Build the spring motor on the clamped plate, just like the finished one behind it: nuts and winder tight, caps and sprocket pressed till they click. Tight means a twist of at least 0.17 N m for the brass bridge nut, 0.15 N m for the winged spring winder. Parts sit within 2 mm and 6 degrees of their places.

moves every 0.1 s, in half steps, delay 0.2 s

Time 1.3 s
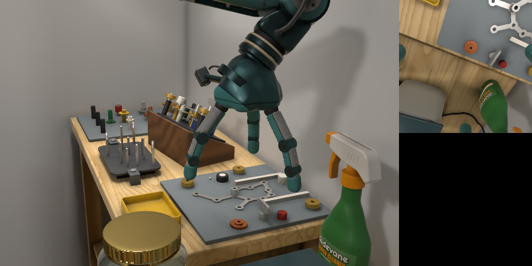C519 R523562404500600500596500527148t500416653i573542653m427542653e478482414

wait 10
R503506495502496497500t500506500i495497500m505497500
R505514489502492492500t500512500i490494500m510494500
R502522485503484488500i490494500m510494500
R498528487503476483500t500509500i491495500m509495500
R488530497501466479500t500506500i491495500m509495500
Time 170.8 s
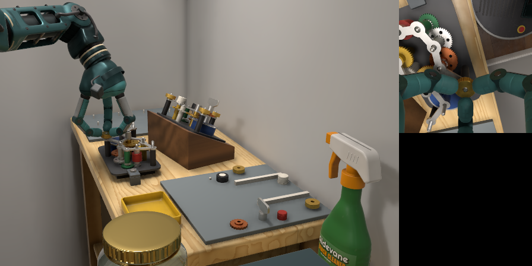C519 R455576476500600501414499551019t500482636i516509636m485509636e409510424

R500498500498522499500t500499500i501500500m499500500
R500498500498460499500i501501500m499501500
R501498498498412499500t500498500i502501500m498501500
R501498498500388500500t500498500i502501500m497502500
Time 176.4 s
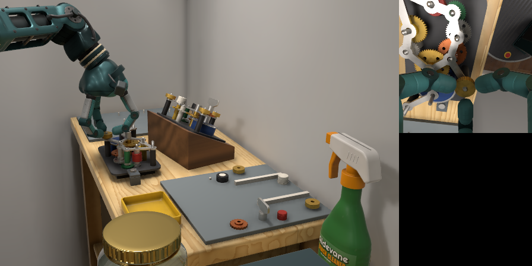C519 R455576476500600499401500485025t500479636i518510636m482510636e406510418

R503500499501436498500t500505500i496498500m504498500
R503504499
R500504500500512500500t500505500i496498500m504498500
R498504499499552502500t500499500i500500501m504497500
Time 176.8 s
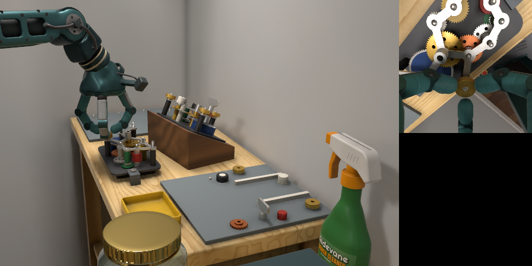C519 R455576476501600500423501436021t500482636i517510636m483510636e400509414

R498504499499576502500t500501499i497498498m503498498
R499504497500596500500t500502498i495497497m504498497
R501504498500610500500
R501504498498618499500
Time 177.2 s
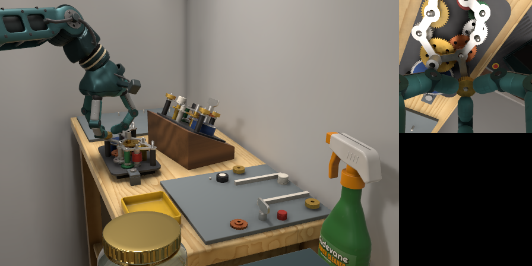C519 R455576476500600500405500468019t500482636i516509637m485508637e402509415

R501502498498620499500
R500502500498622499500
R500502500498618499500i496498498m503498498
R501500498498582499500t500501499i498499499m501499499
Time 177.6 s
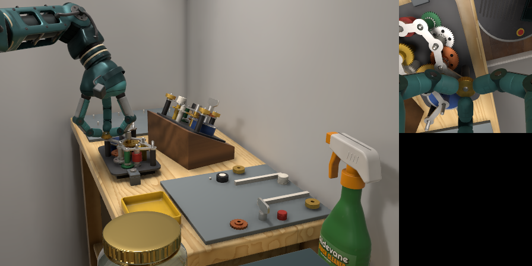C519 R455576476500600501412500547019t500482636i516509636m485509636e409510424

R500498500t500499500i501500500m499500500
R500498500500472500500
R500498500500420500500t500498500i502501500m498501500
R499498497500390500500t500498500i502501500m498501500
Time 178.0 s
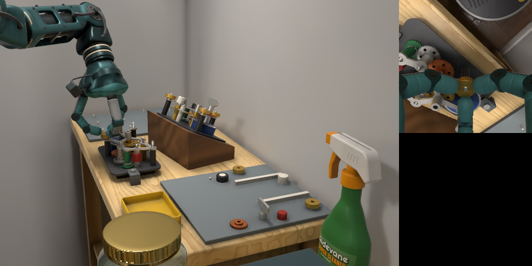C519 R456576476501600500441500581019t500481636i516509636m485509636e413509433

R499498497498384499500m497502500
R499500497498384499500
R500500500500384500500
R500500500503394499500
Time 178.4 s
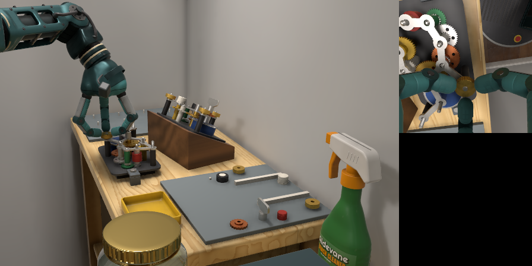C519 R455576476500600500402500518024t500479636i518510636m483510636e408510423

R501500498503406499500
R501500498501418498500t500503500i498499500m502499500
R503502499501448498500t500505500i496498500m504498500
R502504501501486498500
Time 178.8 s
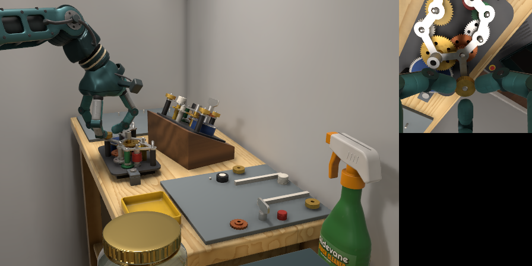C519 R455576476500600500414500448025t500479636i518510636m482511636e402509414

R500504500500530500500t500504500i496498500m504498500
R498504499499564502500t500499500i499500500m501500500
R498504499499584502500t500501498i496498497m503498497
R498504499500602500500t500502498i495497497m504498497
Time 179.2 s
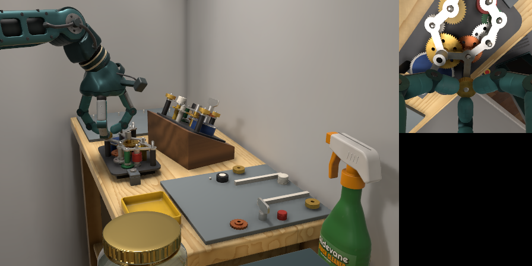C519 R456576476501600500415501447019t500483637i516509637m484509637e401509414

R500504500500614500500
R500502500498620499500
R500502500498620499500
R500502500498620499500
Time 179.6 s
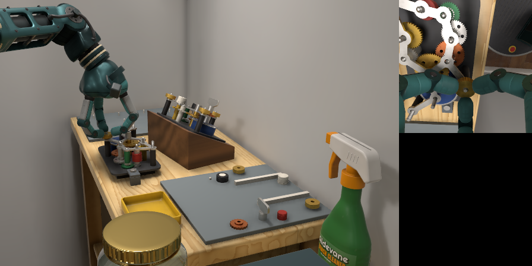C519 R455577476500600501401500516019t500482636i515509636m485509636e406510419

R500502500500606500500t500502499i497498499m502499499
R500500500498564499500t500501500i499500500m501500500
R500498500498512499500t500499500i501500500m499500500
R500498500498450499500t500498500i502501500m498501500
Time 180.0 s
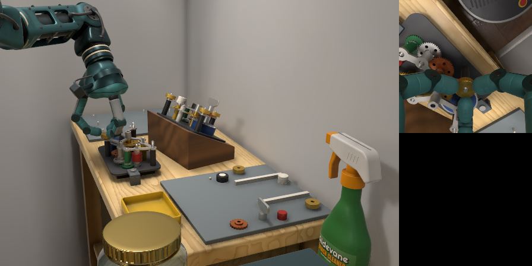C519 R455577476500600501440499580019t500482636i515509636m485509636e413510431

R500498500500406500500t500497500
R501498498500386500500i502501500m498501500
R501500498500382500500m498501500
R499500497500382500500i501501500
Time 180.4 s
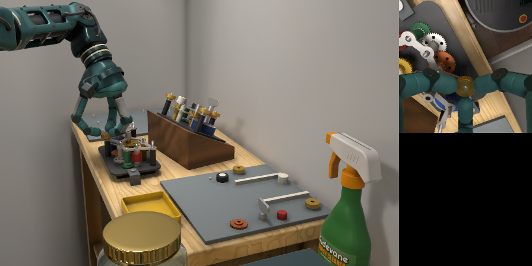C519 R455576476500600500413500549023t500480636i517510636m483510636e411510428

R500500500501388498500
R500500500501400498500
R500500500501410498500
R503498499501430498500
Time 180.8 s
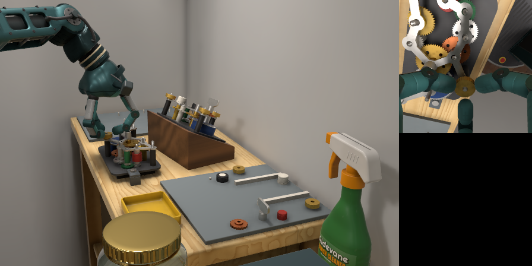C519 R455576476500600500404500471025t500479636i518510636m482511636e404509417

R503498499501462498500
hold
hold
hold
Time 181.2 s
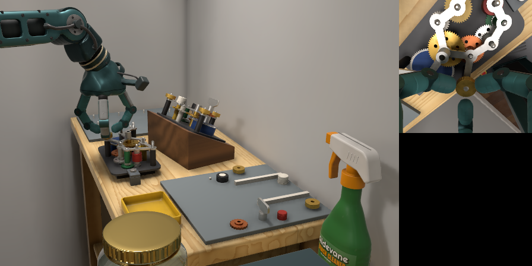C519 R455576476501600500424501436025t500479636i518510636m482511636e400509414

R500504500t500505500i496498500m504498500
R500506500500506500500
R498504499500532500500i496498500
R498502499499562502500t500499500i501500500m504498500
R498504499499584502500t500501499i497498498m503499498
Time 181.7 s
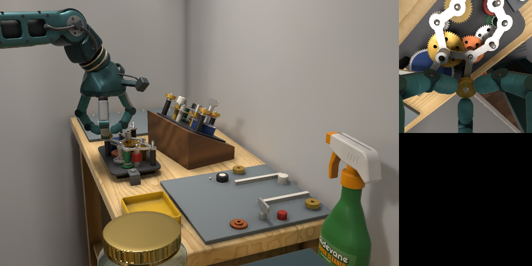C519 R456577476501600500423501437020t500482636i516509636m484509636e400509414

R500504500500602500500t500503498i495497497m504498497
R501502498498612499500
R501502498498618499500m502498498
R501502498500620500500
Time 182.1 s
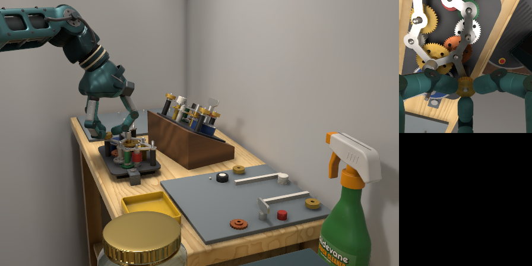C519 R455577476500600501401500486019t500482636i516509636m485508636e404509417

R500502500500620500500
R500502500499604502500t500502499i497498499m502499499
R500498500497562501500t500501500i499500500m501500500
R500498500497508501500t500499500i501500500m499500500
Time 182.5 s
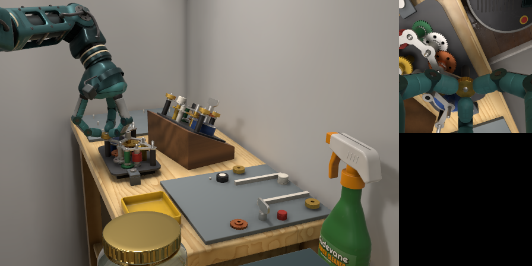C519 R455577476501600501423500564019t500482636i516509636m485509636e411510428

R500498500500448500500t500498500i501501500m498501500
R498498499500406500500t500497500i502501500
R499498497500386500500t500498500m498501500
R499500497500382500500m498501500
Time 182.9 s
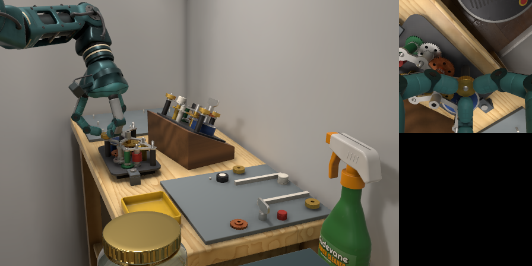C519 R456576476501600500431500573020t500481636i516510636m485509636e412510431

R501500498500382500500
R500500500500386500500
R500500500500400500500
R500500500503410499500
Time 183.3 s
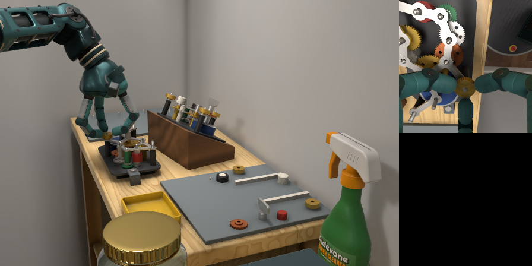C519 R455576476500600500400500499024t500479636i518510637m482510636e406510419

R502500501503430499500t500505501i496497500m504498501
R503502499501464498500
R501504498500504500500t500505500m504498500
R498504499500544500500t500500499i500500499m505497500
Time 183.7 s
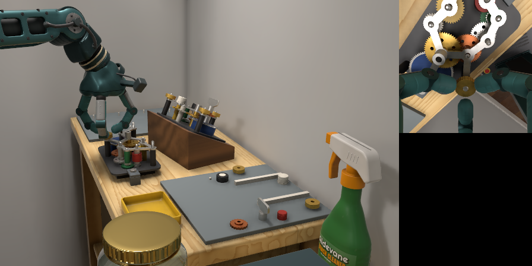C519 R455576476500600500420500439024t500480636i517510637m482510636e400509414

R498506499499572502500t500502498i497498497m503498497
R498506499500592500500t500503497i495497496m505497496
R501504498500608500500t500504498i495497497m504498497
R501504498498618499500i495497498
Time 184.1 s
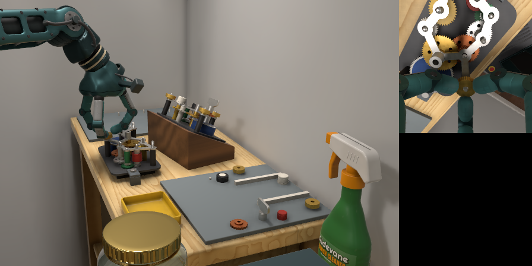C519 R455576476500600500409500458019t500482637i516509636m485508637e402509415

R501504498498620499500
R501502498498620499500t500505498i494496497m505497497
R501502498500620500500i494496497
R501502498497592501500t500502499i497498499m502499499
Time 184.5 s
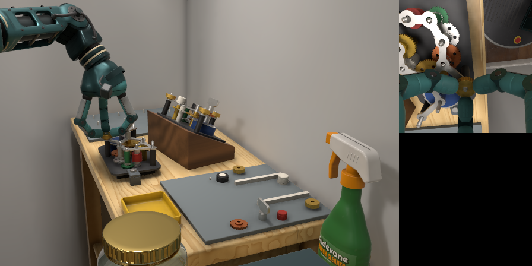C519 R455577476500600501406500534019t500482636i516509636m485508636e408510423

R501498498497546501500t500499500i500500499m499500500
R500498500498484499500i501501500
R500498500500430500500t500498500i502501500m498501500
R499500497500396500500t500497500i502501500m497501500
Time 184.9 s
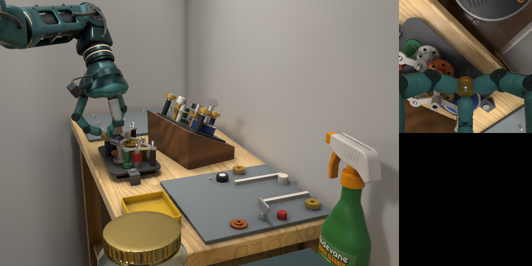C519 R456577476500600500442500582019t500482636i516509636m485508636e414509433

R499500497499384497500t500498500
R499500497499382497500m498501500
R500498500500382500500
R500500500500392500500
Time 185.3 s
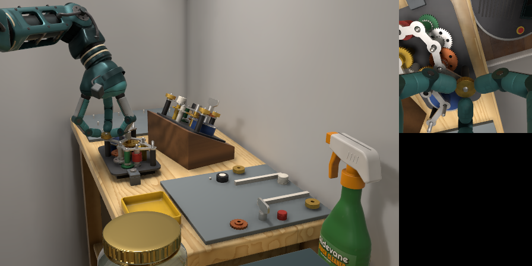C519 R455577476500600500405500532024t500479636i518510636m483510636e408510423

R500500500501404498500
R501500498501416498500t500502500i499499500m502499500
R503500499501442498500t500505500i496498500m504497500
R503504499501476498500t500505500
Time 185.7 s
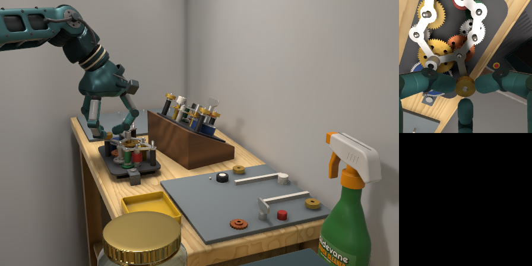C519 R455577476500600499410500457025t500479636i518510636m482510637e402509415

R500506500500522500500t500504500i496498500m504497500
R498504499499558502500t500499500i499499500m501499500
R498504499501582503500t500502498i496498497m505497497
R500506500500598500500i495497497
